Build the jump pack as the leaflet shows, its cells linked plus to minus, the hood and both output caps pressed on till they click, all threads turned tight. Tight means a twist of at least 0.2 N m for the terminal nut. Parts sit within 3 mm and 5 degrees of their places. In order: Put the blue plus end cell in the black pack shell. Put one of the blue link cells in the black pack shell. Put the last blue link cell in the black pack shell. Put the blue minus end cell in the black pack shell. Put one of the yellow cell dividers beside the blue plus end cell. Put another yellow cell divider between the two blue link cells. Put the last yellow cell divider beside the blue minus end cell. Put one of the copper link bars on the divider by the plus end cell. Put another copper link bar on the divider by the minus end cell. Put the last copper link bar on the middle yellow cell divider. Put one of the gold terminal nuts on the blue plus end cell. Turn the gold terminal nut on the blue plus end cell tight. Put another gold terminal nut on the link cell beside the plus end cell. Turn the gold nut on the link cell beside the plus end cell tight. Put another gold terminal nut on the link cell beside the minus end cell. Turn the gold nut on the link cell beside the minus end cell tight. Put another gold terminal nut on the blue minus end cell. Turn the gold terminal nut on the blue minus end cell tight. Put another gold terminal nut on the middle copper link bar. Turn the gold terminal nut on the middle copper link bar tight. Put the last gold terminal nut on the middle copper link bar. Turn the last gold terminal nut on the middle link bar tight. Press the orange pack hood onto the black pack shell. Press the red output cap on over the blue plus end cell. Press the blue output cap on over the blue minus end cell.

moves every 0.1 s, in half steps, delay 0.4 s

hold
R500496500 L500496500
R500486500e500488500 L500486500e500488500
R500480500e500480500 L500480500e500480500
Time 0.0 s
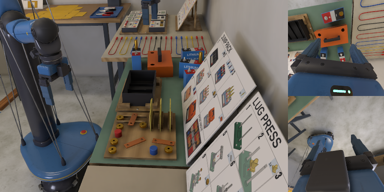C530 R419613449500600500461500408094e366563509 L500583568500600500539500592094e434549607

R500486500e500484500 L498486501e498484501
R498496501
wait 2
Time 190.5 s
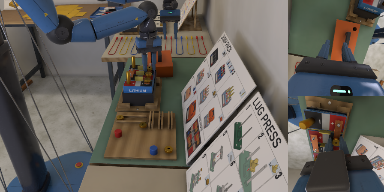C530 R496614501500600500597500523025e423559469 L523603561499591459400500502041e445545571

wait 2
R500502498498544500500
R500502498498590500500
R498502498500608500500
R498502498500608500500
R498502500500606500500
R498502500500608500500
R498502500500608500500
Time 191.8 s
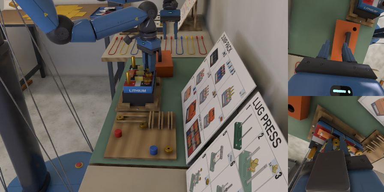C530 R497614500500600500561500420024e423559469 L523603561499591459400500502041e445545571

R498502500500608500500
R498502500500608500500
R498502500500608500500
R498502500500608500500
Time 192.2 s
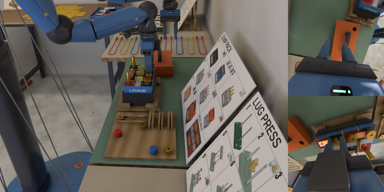C530 R497614500500600500474500403024e424559469 L523603561499591459400500502041e445545571

R498502500500606500500
R500500500500586500500
R500500500500562500500
R500500500500542500500
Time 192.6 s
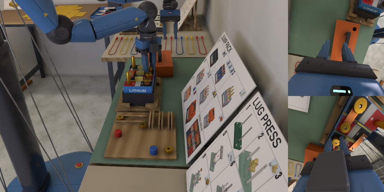C530 R496614500500600500417500444025e423559469 L523602561499591459400500502041e445545571

R500500500500528500500
R500500500500516500500
hold
hold
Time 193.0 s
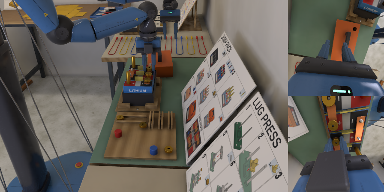C530 R496614500500600500400500508025e423559469 L523603561499591459400500502041e445545571

R500500500500500500510
R500498500500500500508
hold
hold
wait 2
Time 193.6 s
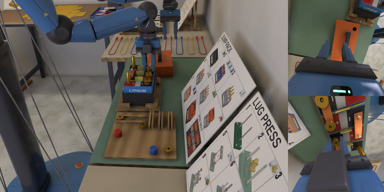C530 R496614500500600500401500517025e423559469 L523602561499591459400500502041e445545571

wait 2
R500476498
R500456490500496500500
R504458460500484500500
R507472427500470500503
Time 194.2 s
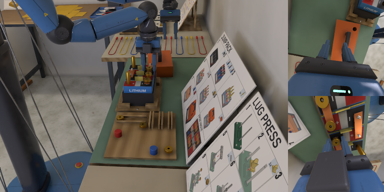C530 R496614500500600500401500517033e423559469 L523602561499591459400500502041e445545571

R511492408500462500500
R512510401500460500500
R512522401498458500500
R513524403498458500500
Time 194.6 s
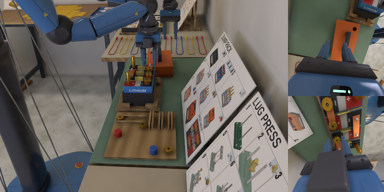C530 R497607497500600500401500512033e424560467 L523603562499591459400500502041e445545571

R513524403500460500500
R511524404500460500500
R510526402498460500500
R512524401498460498500
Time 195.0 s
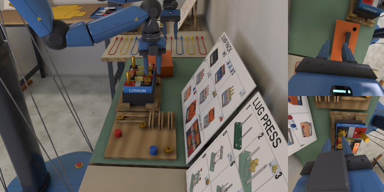C530 R499607478500600500401500486036e422561460 L523602561499591459400500502041e445545571

R512524401500460498500
R513524403500458500500
R513524403500458500500
R511524404498460500500
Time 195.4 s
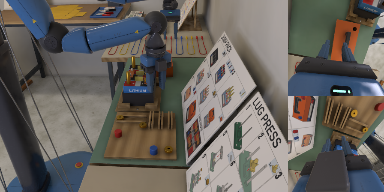C530 R502614454499600500412499453036e423561453 L523603562499591459400500502041e445545571

R511524404498460500500
R511524406500460498500
R510524412500464498500
R508524423498468500500
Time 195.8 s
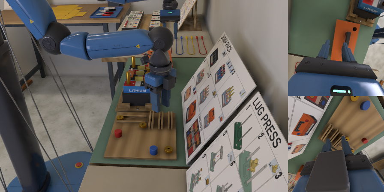C530 R505620433499600501431500428036e427559445 L523602561499591459400500502041e445545571

R507520445498476500500
R504514471500486498500
R502506489
R500502498
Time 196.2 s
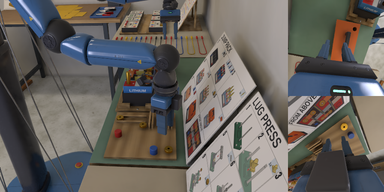C530 R508625412500600500455500411036e433555437 L523603561499591459400500502041e445545571

hold
hold
hold
hold
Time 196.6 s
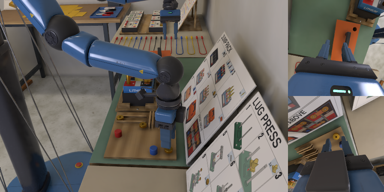C530 R509629404500600500466500406036e436551432 L523603561499591459400500502041e445545571

hold
R502500502
hold
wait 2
R500520498
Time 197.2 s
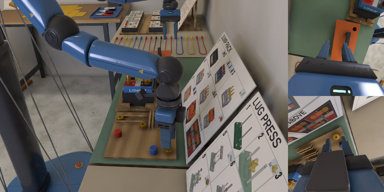C530 R509629404500600500466500406036e436551432 L523603561499591459400500502041e445545571

R499538496
R500538498
R500528500
R500514500
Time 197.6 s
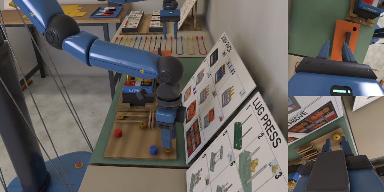C530 R509629404500600500466500406036e437551432 L523602561499591459400500502041e445545571

hold
hold
R498500500500500500477
hold
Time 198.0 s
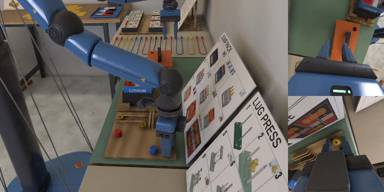C530 R509637404500600500466500406036e440548431 L523603561499591459400500502041e445545571

hold
hold
R500500500
hold
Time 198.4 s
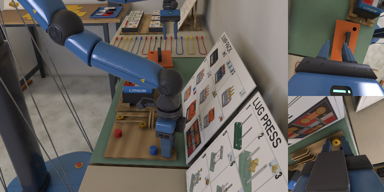C530 R509637404500600500466500406036e440548431 L523602561499591459400500502041e445545571

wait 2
R499480506500494500500
R500458518500484500500
R496450548500462500500
R494452577500438502500
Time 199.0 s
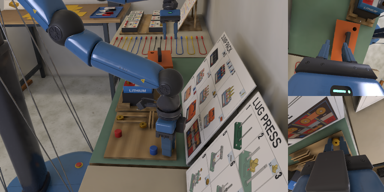C530 R509637404500600500466500406025e441548431 L523602561499591459400500502041e445545571

R493460593500424502500
R496466599500420500500
R498472600500418500500
R500476600500418502500
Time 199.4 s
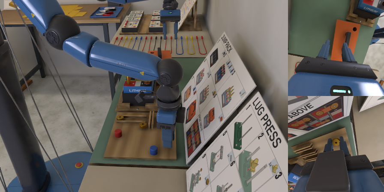C530 R509632407500600500475500403025e435552435 L523603561499591459400500502041e445545571

R500476600500420502500
R500476600502418502500
R500474598502418500500
R500474598500420500500
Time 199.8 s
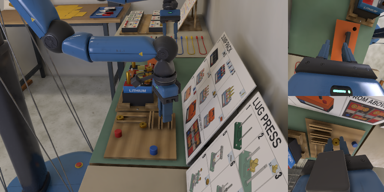C530 R508622430500600499538499408025e429558444 L523603562499591459400500502041e445545571

R498476598500420500500
R496476599502418500500
R494474599502418502500
R492474598500420502500
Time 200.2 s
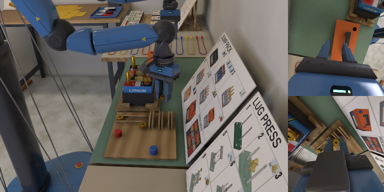C530 R508617451500600500585500448025e428559452 L523603561499591459400500502041e445545571

R487474597500420500500
R484476597502420500500
R479476596502420500500
R477476595500420500500
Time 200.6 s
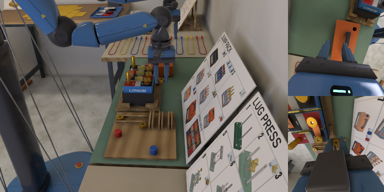C530 R507613471500600500600500499025e429558460 L523603561499591459400500502041e445545571

R473480587500424500500
R473486575500434502500
R478492554502454502500
R487498533502472500500
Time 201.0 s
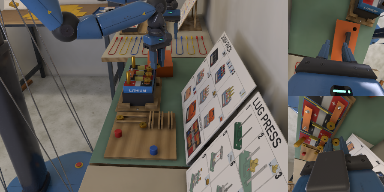C530 R504607495500600500577500563025e429557468 L523603561499591459400500502041e445545571

R493502514
hold
R500500498500500500500
hold
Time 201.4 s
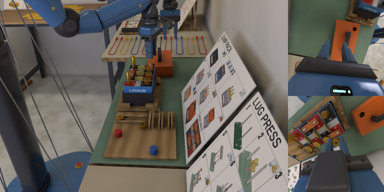C530 R498603511500600499539501592025e428555475 L523603562499591459400500502041e445545571

R500502500
R500516500
R500532500
R500532500
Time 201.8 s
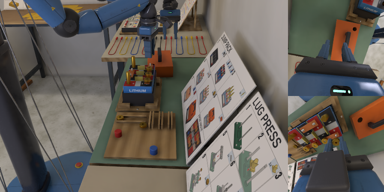C530 R497604513500600500533500594025e428555475 L523602561499591459400500502041e445545571

R500526500
R500518500
R500514500
R500512500
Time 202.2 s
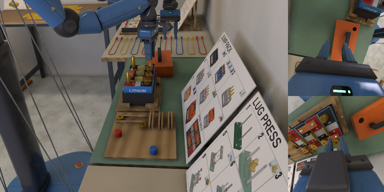C530 R498608513500600500533500594025e428556475 L523603562499591459400500502041e445545571

R500508500
R500502500
hold
hold
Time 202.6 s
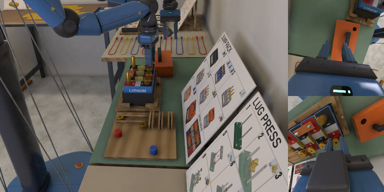C530 R498612513500600500533500594025e428556475 L523603561499591459400500502041e445545571

R500504500500544500500
R500504500500588500500
R500504500500604500500
R500504500500606500500
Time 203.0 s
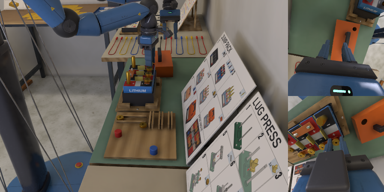C530 R498613513500600500533500594025e428556475 L523602561499591459400500502041e445545571

R500504500500606500500
R500504500500606500500
R500504500500606500500
R500504500500604500500
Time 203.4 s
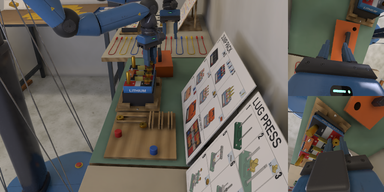C530 R498613513500600500576500565025e428556475 L523602561499591459400500502041e445545571

R500504500500604500500
R500504500500606500500
R500504500500606500500
R500504500500606500500
